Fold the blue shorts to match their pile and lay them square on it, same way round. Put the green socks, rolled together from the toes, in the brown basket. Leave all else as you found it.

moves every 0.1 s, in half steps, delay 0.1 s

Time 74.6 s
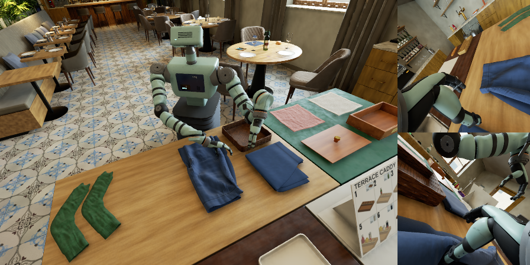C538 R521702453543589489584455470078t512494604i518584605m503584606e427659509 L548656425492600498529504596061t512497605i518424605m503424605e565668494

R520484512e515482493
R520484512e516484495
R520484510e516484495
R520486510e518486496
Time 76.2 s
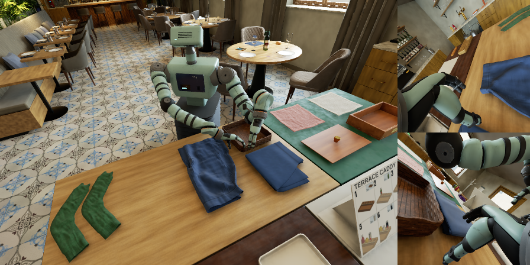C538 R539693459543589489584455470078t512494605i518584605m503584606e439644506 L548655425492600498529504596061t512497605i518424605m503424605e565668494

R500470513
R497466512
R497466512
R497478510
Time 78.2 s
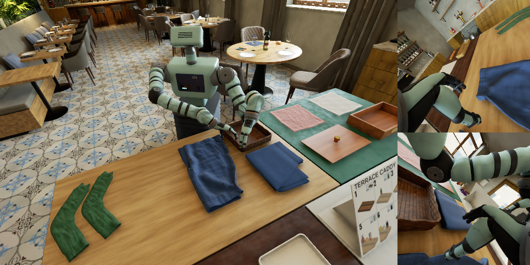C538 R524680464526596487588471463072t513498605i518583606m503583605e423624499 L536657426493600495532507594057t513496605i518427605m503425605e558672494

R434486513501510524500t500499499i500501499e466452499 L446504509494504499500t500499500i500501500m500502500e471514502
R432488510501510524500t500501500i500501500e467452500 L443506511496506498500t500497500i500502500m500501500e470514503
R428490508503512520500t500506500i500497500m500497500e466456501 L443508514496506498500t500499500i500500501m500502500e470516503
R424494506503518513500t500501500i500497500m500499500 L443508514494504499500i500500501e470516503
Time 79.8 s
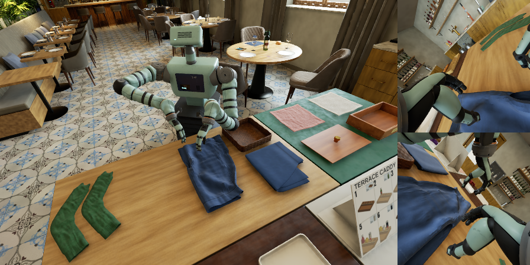C538 R454678463504599486547486413058t513505605i518575605m503576605e373616514 L486670437494599484540517590052t513493605i518428605m503428605e534684501

R426502497497526502500t500501500i500499500m500498500 L449518522498502501500
R429504497497526502500t500503500i500498500m500499500e468500527 L452518522498502501500
R434506496497526502500t500499500i500499500m500499500e472500526 L454518523497502500500e494504505
R435506495497524502500t500502500i500498500m500499500e474504525 L456518522497502500500m500501500e498502501
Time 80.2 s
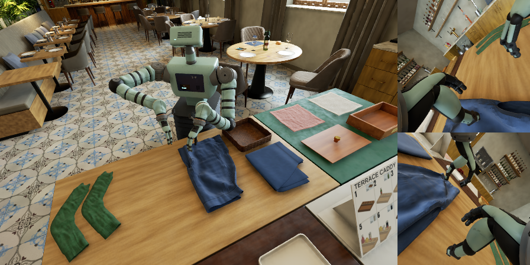C538 R439679462501599484531484406057t513505605i518574605m503574605e366616519 L476674441494598483541518589052t513493605i518428605m503428605e530685503

R436508496497522502500t500508500i500494500m500496500e476506524 L457518523498502501500e502500499
R442508497497522502500t500502500i500499500m500498500 L460518524498502501500e499500498
R445508497497522502500t500505500i500496500m500497500 L463518521e494502502
R449508497497520502500t500498500i500501500m500499500 L465516520498502501500e496498498
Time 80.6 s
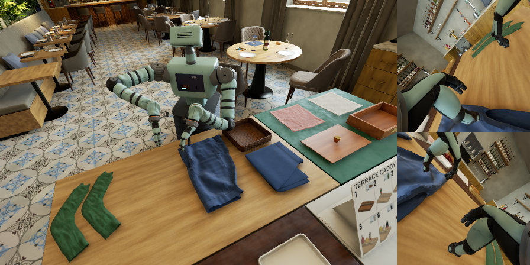C538 R424681460497598481512482402050t513509605i518570605m503571605e360618526 L465680446494598481542520588052t513493605i518428605m503429605e529686504

R454506496496518501500 L469514519e504492489
R470502498498512501500m500501500 L481508512e507492489
R490498500 L494502505
R501496502
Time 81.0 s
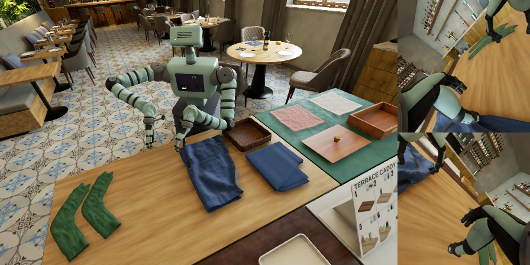C538 R415683459494598480501480402050t513508605i518571605m503571605e358618528 L459683449494598480543520588052t513493605i518428605m503429605e530685502

hold
hold
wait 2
R506498501 L504496502
hold
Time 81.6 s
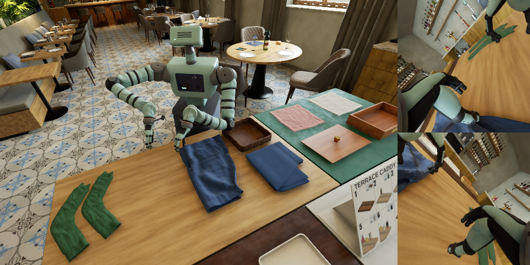C538 R415683459494598481501481402051t513508605i518571605m503571605e358618528 L459683449494598481543520588052t513493605i518428605m503429605e530685502

L503498500
hold
hold
B499499502
B496497510
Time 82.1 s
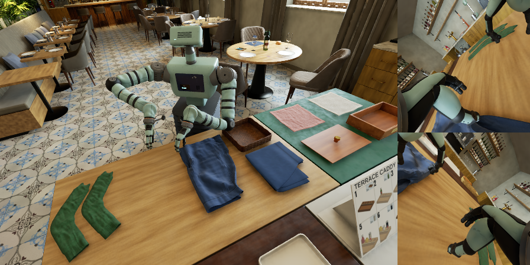C538 R416683459494598481501481402051t513508605i518571605m503571605e358618528 L459683449494598481543520588052t513493605i518428605m503429605e530685502

B490493522
B484489535
B479485547
B474481557
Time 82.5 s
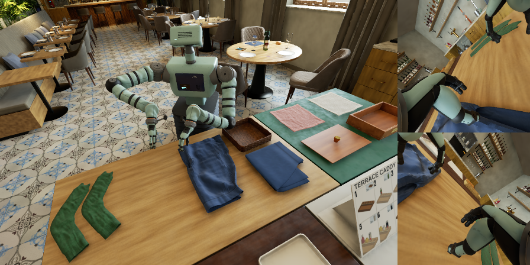C538 R421683459495598480507481402051t513508605i518571605m503571605e359618525 L466683452495598481537520591052t513493605i518428605m503429605e533685511

B471478565
B469476570
B468475574
B468475575
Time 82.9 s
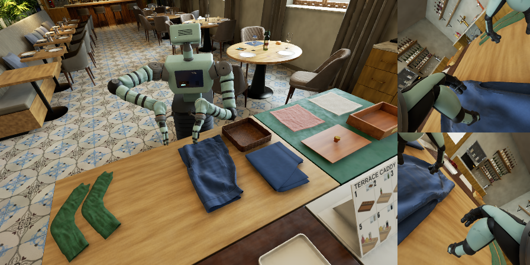C538 R438683465499598479526481405051t513508605i518571605m503571605e365618517 L483683467499598480519520596052t513493605i518428605m503429605e538685536

B469476572
B470477568
B473479562
B476483553
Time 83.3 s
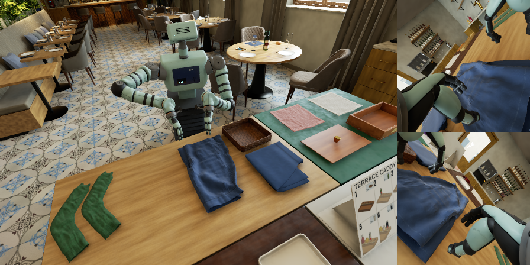C538 R456683475503598480546481414051t513508605i518571605m503571605e374618509 L500683486503598480498520598052t513493605i518428605m503429605e538685566

B481486543
B486490531
B492495517
hold
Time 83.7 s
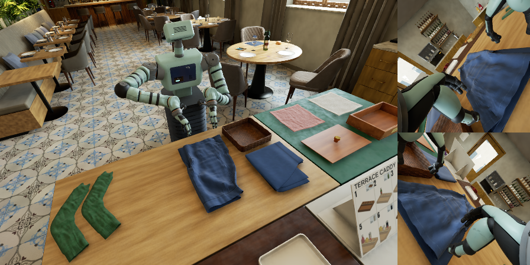C538 R466683483506598480558480421051t513508605i518571605m503571605e380618505 L508683500506598480484520597052t513493605i518428605m503429605e534685585

hold
hold
hold
hold
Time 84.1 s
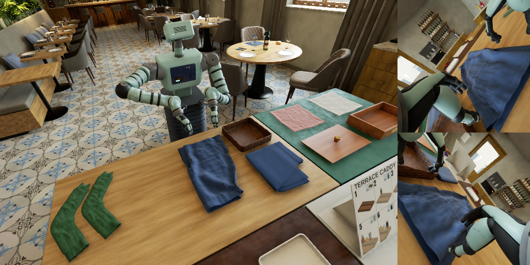C538 R467683483506598481558481421051t513508605i518571605m503571605e380618505 L508683500506598481483520597052t513493605i518428605m503429605e534685585

hold
hold
hold
R500510500 L500510500501498502500
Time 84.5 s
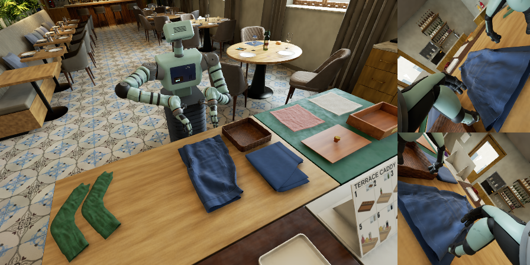C538 R466683483506598480558480421051t513508605i518571605m503571605e380618505 L508683501506598480483520596052t513493605i518428605m503429605e534685585

R498522497503502500500 L500524500
R498530494504502499500 L499530498503496500500
R498534494504502499500 L499534498504496502500
R496538495504502499500 L499538498502496503500
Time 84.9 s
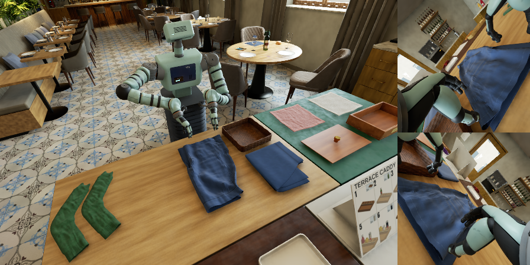C538 R466689482506598483558482420051t513508605i518571605m503571605e380623505 L508689500506598483481518596052t513493605i518428605m503429605e534686587

R498540497504502499500 L499540498502494503500
R498540494504504499500 L500538497504494502500
R498538494504504499500 L500538497504494502500
R498538494504502499500e510518500 L499538498502496503500
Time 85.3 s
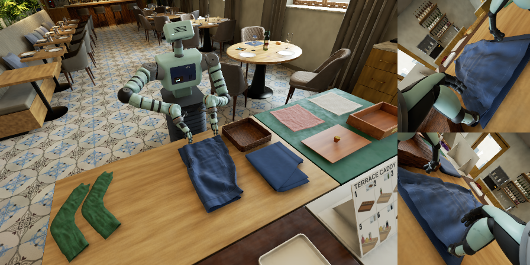C538 R466697481506599486556485419051t513508605i518571605m503571605e381627505 L508697499505599485477516596052t513493605i518428605m503429605e533687588

R498534494504502499500 L499536498502496503500
R498530497 L499530498503496500500
R498526497503502500500 L499526498503496500500
R499514498 L498514501501498502500e506498498
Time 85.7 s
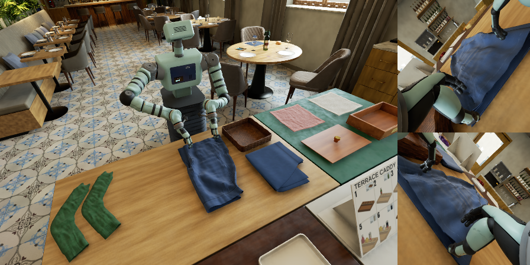C538 R465705479507599489555487417051t513508605i518571605m503571605e382631505 L507706498504599488474513596052t513493605i518428605m503429605e532688590

hold
hold
L501496502
hold
